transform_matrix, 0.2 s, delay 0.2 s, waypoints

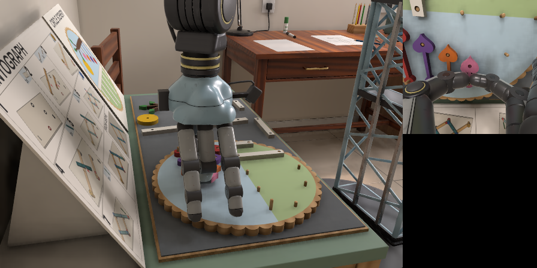R 712 356 798, 1 4 -100, 8 100 4, 0, tips 0 -12 158, 30 110 168, 0 9 160, -30 109 169. Camera 882 869 1123, -29 -86 -42, -95 31 2
matrix: -0.997 0.083 0.007 0.712 0.083 0.996 0.043 0.356 -0.003 0.043 -0.999 0.798; gripper: 0.000; thumb: 0.000 -0.012 0.158; index: 0.030 0.110 0.168; middle: 0.000 0.009 0.160; ring: -0.030 0.109 0.169

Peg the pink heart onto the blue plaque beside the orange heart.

matrix: -0.997 0.078 0.009 0.712 0.078 0.996 0.041 0.356 -0.006 0.042 -0.999 0.790; thumb: 0.000 -0.010 0.157; middle: 0.000 0.006 0.158
